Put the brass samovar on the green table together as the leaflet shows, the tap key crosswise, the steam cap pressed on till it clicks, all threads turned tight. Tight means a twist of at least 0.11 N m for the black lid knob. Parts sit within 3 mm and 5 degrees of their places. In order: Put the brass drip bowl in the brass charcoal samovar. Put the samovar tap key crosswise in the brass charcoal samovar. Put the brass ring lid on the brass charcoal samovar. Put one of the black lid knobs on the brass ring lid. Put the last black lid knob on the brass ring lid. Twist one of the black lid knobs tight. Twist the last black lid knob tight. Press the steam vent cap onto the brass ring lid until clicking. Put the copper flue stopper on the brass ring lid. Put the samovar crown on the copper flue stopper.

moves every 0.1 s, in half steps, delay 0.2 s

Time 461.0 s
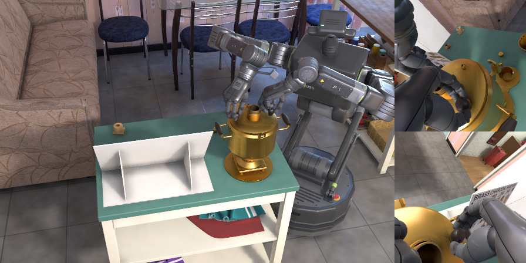C540 R534749574500600500433500426019t514531624i524564625m506565625r491541557l478541552e523718665 L567749582500600499598500479018t516469624i524436625m506436625r490459557l478459552e661728561

R501496502502444499500t499499500i500502500 L501498502500444500500t500501500i500498500m500499500e519462508
R501498502502412499500t499498500i500502500m500502500 L501498502500414500500t500501500i500498500m500498500
R500498503500396500500t500498500i500503500m500503500e469548528 L503498503499396498500t500502500i500497500m500497500
R501498502500390500500t500497500i500503500m500504500 L500498503500390500500t500503500m500497500
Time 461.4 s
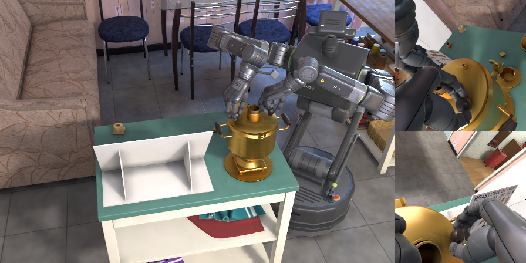C540 R534749574499600501440500420022t514528625i524566625m506566625r491541558l478541552e521720666 L567749582500600500599500489022t516471624i524435625m506435625r490460558l478460552e663725561

R501498502500388497500t500496500m500502500r500500502l500500502 L500498503500388500500t500503500i500499500r500500502l501500502
R501500502500388497500t501497500m500501500 L501498502500388500500t500503500i500499500l501502503
R502498499500386497500r499501504l501499505e515526442 L503498500499386498500m500499500r500499504l501501505e427448572
R504498499500386500500r499500504 L503498500499386498500t499501500i500499500r500500504l500500503
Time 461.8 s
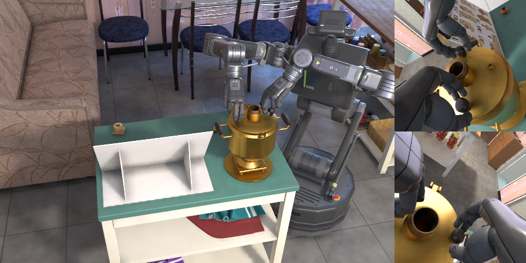C540 R534749574499600501502501400028t514526625i524569625m506569625r491540558l478541552e517729669 L567749582500600500585500552027t516474624i524432625m506432625r490460558l478460552e661711569

R504496499500390500500l501499504 L504496502499392498500l500500502
R503498500500396500500r500500502l500500502 L504498502499398498500i500499500r500500502l500500502e416496568
R504498502500426500500r500500502l500500502 L504498502499424498500r500500502
R505496503500464500500r500500502 L504498505r500500502l500500502
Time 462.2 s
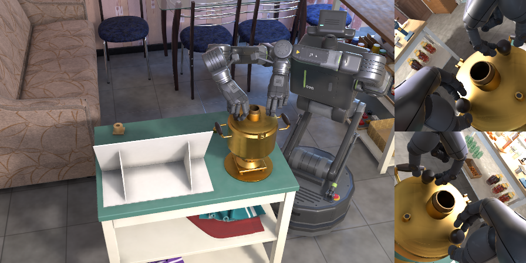C540 R533749574499600501580501440030t515524625i524569625m506569625r490541563l479539558e522733654 L566749582500600500512500599030t515476624i524431625m506430625r490460563l479461556e646703583

R505496503r500500502 L504498505500492500500r500500502
Ll500500501
Rt500501500i500501500 L503498500500500500500
R503500500500504503500t500506500i500496500m500495500 L503500500500502500500t500495500i500504500m500504500
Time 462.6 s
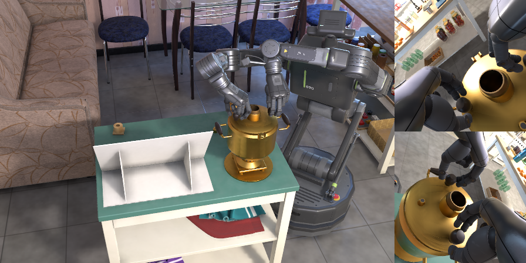C540 R534749574500600500595500470031t515524625i524569625m506569625r490541565l479539560e529731645 L567749582500600500479500598031t515476624i524430625m506430625r490460565l478461559e639703590

R503500500500508503500 L503500500500506500500
R503500503500532503500 L503500500500530500500i500504500m500504500
R503498503498566501500t500502499i500501500m500500499e449510564 L503498500500566500500i499500500m500501500
R503498503498594501500t501508498i499498500m500498499r500500499l500500499 L504498502501594502500t501492498i499503499m500503499r500500499l501500499e570504440
